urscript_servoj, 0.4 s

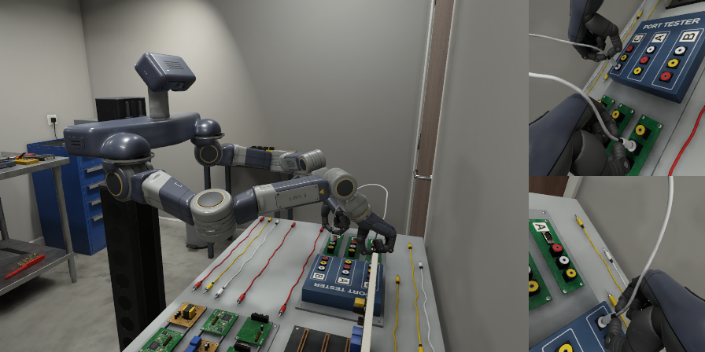R joints 12 85 -72 44 73 -61 0, 709 -57 74, 0 0 -100, 87 50 0, 1, tips 18 35 107, 18 58 108, 6 43 74, -10 40 66, -21 39 60. L joints 32 79 -77 85 65 -67 22, 586 74 62, 0 0 -100, -87 50 1, 1, tips 18 -35 107, 19 -57 108, 6 -44 74, -10 -40 66, -21 -39 59. Torso joints 496. Base. Camera 717 -922 508, -33 91 -26, 94 34 0
servoj([0.2108, 1.4763, -1.2493, 0.7715, 1.2702, -1.0724, 0.0044]) # right
rq_move(253) # right
set_thumb([0.018, 0.035, 0.107]) # right
set_index([0.018, 0.058, 0.108]) # right
set_middle([0.006, 0.043, 0.074]) # right
set_ring([-0.010, 0.040, 0.066]) # right
set_little([-0.021, 0.039, 0.060]) # right
servoj([0.5535, 1.3872, -1.3455, 1.4750, 1.1303, -1.1714, 0.3818]) # left
rq_move(252) # left
set_thumb([0.018, -0.035, 0.107]) # left
set_index([0.019, -0.057, 0.108]) # left
set_middle([0.006, -0.044, 0.074]) # left
set_ring([-0.010, -0.040, 0.066]) # left
set_little([-0.021, -0.039, 0.059]) # left
set_torso([0.496])
set_base([0.000, 0.000, 0.0000])

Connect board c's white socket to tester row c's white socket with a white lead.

servoj([0.2115, 1.4704, -1.2493, 0.7712, 1.2678, -1.0673, 0.0026]) # right
rq_move(254) # right
set_thumb([0.018, 0.036, 0.107]) # right
set_index([0.020, 0.052, 0.108]) # right
servoj([0.5534, 1.3809, -1.3492, 1.4741, 1.1251, -1.1667, 0.3812]) # left
rq_move(255) # left
set_thumb([0.018, -0.036, 0.105]) # left
set_index([0.019, -0.051, 0.107]) # left
set_middle([0.006, -0.044, 0.075]) # left
set_little([-0.021, -0.039, 0.060]) # left
